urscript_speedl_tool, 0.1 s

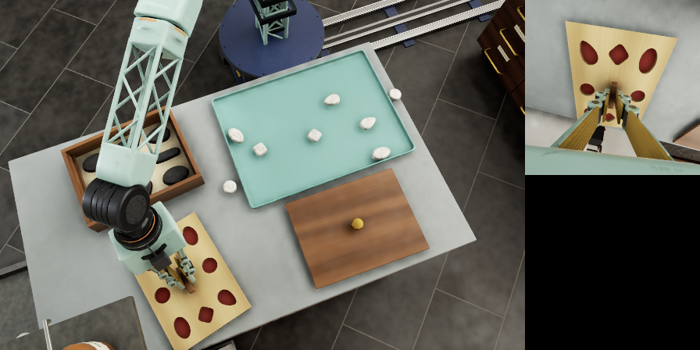R -206 1042 109, 18 95 -27, 84 0 54, 13. Camera 1083, -2 94 33, 100 2 0

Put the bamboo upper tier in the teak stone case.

speedl(in_tool([-0.009, 0.001, -0.028, 0.00, 0.00, 0.00]), a=5)
rq_move(255)
